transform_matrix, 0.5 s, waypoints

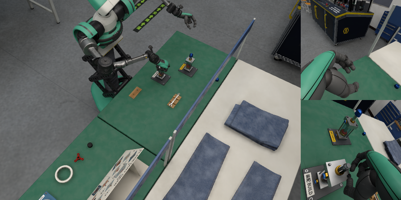R 524 42 134, -1 -1 -100, 72 69 -1, 7, tips 17 31 106, 20 62 108, 6 44 68, -10 42 59, -21 40 54. L 525 453 270, 70 -26 -67, -34 -94 1, 30, tips 15 -24 124, 24 -69 125, 6 -70 125, -10 -40 66, -21 -40 59. Base. Camera 1119 -1020 1574, -30 46 -84, 82 57 2
right matrix: -0.692 0.722 -0.008 0.524 0.722 0.692 -0.014 0.042 -0.004 -0.015 -1.000 0.134; gripper: 0.007; thumb: 0.017 0.031 0.106; index: 0.020 0.062 0.108; middle: 0.006 0.044 0.068; ring: -0.010 0.042 0.059; little: -0.021 0.040 0.054
left matrix: 0.631 -0.343 0.696 0.525 -0.225 -0.939 -0.259 0.453 0.743 0.006 -0.670 0.270; gripper: 0.030; thumb: 0.015 -0.024 0.124; index: 0.024 -0.069 0.125; middle: 0.006 -0.070 0.125; ring: -0.010 -0.040 0.066; little: -0.021 -0.040 0.059
base: 0.000 0.000 0.000

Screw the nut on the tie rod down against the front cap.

right matrix: -1.000 0.010 -0.006 0.524 0.010 1.000 -0.005 0.045 0.006 -0.005 -1.000 0.129; index: 0.019 0.062 0.108; middle: 0.006 0.044 0.074; ring: -0.010 0.041 0.064; little: -0.021 0.039 0.058
left matrix: 0.630 -0.343 0.696 0.525 -0.225 -0.939 -0.259 0.454 0.743 0.006 -0.669 0.271; thumb: 0.014 -0.025 0.124
base: 0.001 -0.001 0.000
